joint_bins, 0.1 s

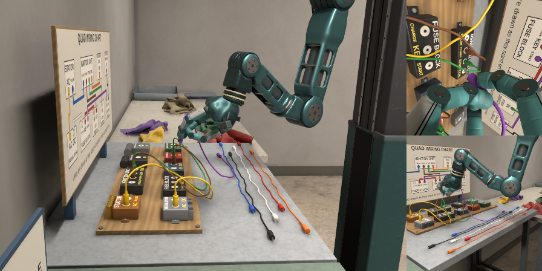R joints -26 7 122 0 -110 49, 498 129 1055, 79 -15 -59, 50 -39 77, 10, tips 0 14 133, 12 7 151, -11 6 151. Torso joints 811. Base. Camera 551 1150 1310, -10 -97 -24, -100 9 3

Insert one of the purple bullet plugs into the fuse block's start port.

127 129 115 115 131 127 0 128 128 128 128 128 128 128 128 128 128 128 128 128
